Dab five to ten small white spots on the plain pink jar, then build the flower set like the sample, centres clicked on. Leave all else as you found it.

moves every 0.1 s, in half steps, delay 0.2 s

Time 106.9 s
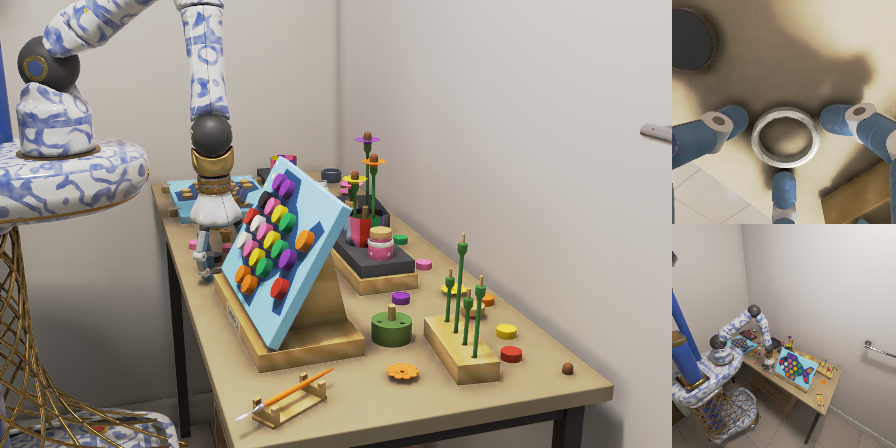C517 R448627595500600500558500419053t500466647i531517647m470517646e434489621

R500508500t500503499i494497499m505497499
R500510500i494497499
R498510500
hold
hold
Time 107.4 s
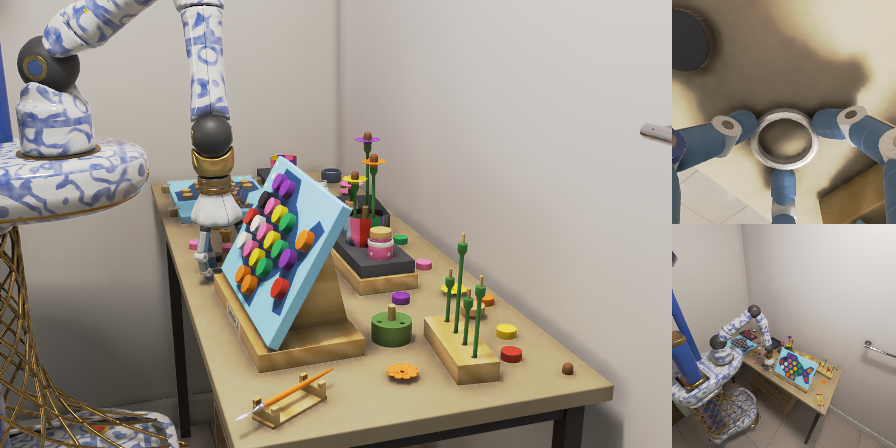C517 R449627595501600500559499419043t500471646i526515646m474515646e434489621

R498486502500500502500
R499464510
R505450540500498500500
R512450573500494500500
R517464593500492502500
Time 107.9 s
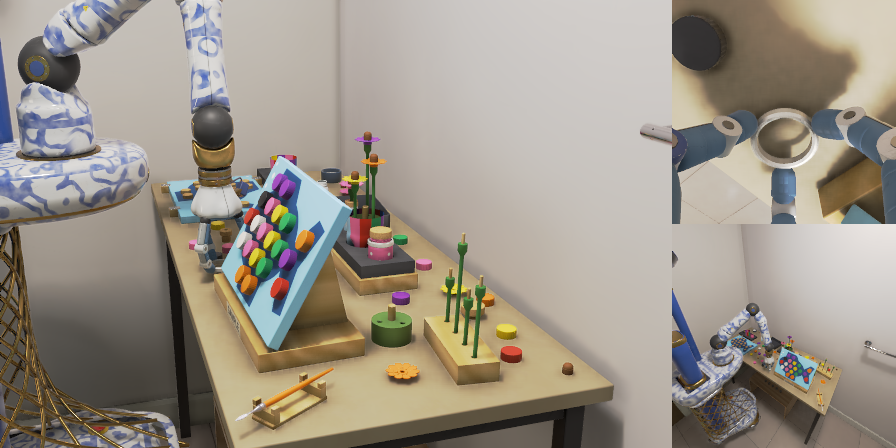C517 R449622597500600500559500419042t500471646i525515647m474514646e432486624

R516480601500492502500
R518486602500492500500
R518488602500492500500
R518490604500492500500
R518490604500490500500
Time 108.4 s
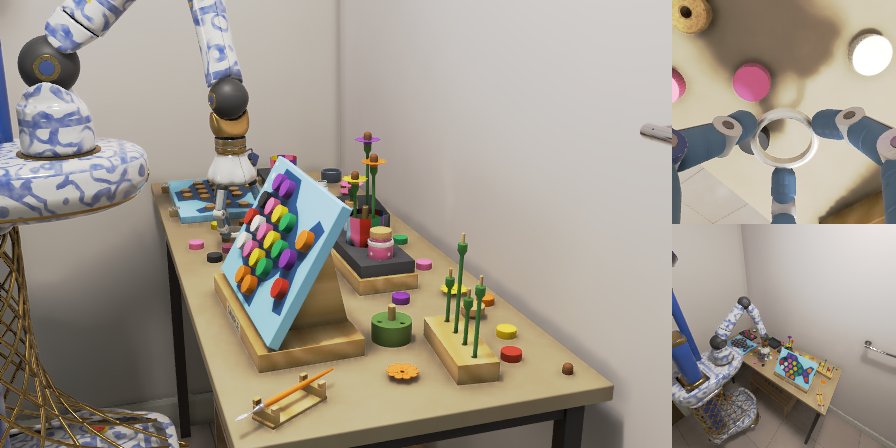C517 R453615623500600500564500423042t500471646i525515647m474514646e426480645

R518490602502490500500
R516490603502492500500
R518490602502492500500
R518490602500492500500
R518490602500492500500
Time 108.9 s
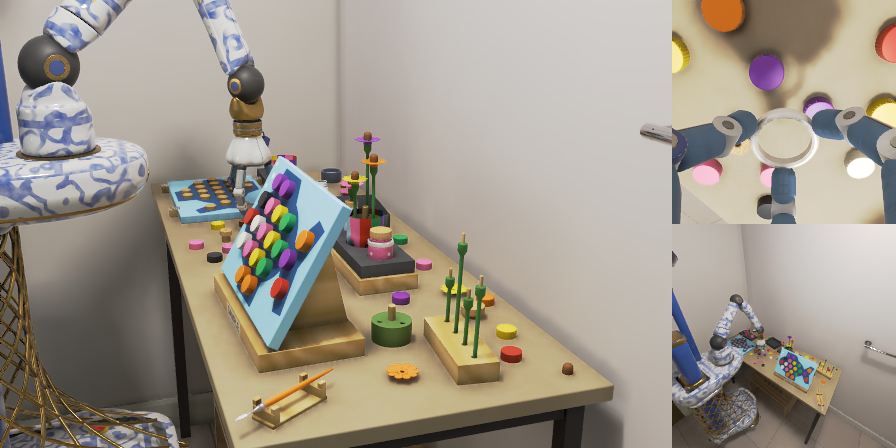C517 R458612652500600500570500429042t500471646i525515647m474514646e419480665

R518490604502492500500e471518556
R518488602502492500500
R518488602500490500500
R518490602500490500500
R518490602502492500500i497497499m504497499
